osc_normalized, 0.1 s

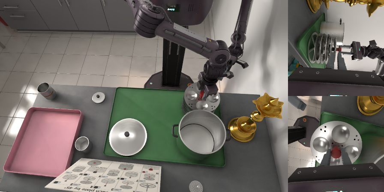R 411 145 162, 0 0 -100, 95 30 0, 30. L 285 251 131, 90 -44 0, 0 0 100, 8. Base. Camera 890 -46 996, -47 -11 -88, -10 99 -7

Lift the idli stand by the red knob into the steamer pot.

[0.001, -0.004, 0.000, -0.008, 0.009, -0.333, 1.00, 0.000, 0.000, 0.000, 0.000, 0.000, 0.000, 0.83, 0.000, 0.000, 0.000]
